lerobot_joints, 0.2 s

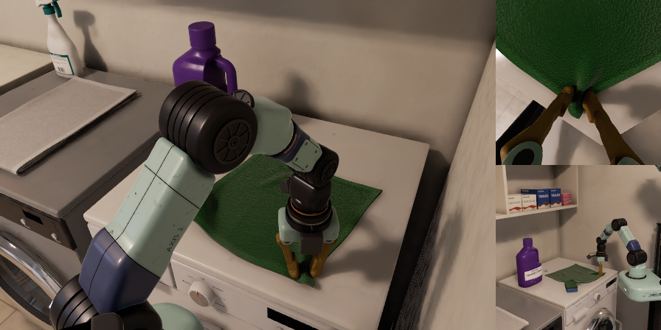R joints 65 35 103 1 43 -49, 189 -280 18, 1 0 -100, -29 -96 0, 18. Torso joints 696. Camera -193 -84 567, 76 -21 -61, -30 -95 -4
{"j1.pos": 65.5, "j2.pos": 34.6, "j3.pos": 102.6, "j4.pos": 0.5, "j5.pos": 42.5, "j6.pos": -49.3, "grip.pos": 18, "t1.pos": 696.4}

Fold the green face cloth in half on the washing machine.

{"j1.pos": 64.6, "j2.pos": 34.3, "j3.pos": 103.8, "j4.pos": 0.2, "j5.pos": 41.8, "j6.pos": -48.2, "grip.pos": 9, "t1.pos": 696.3}
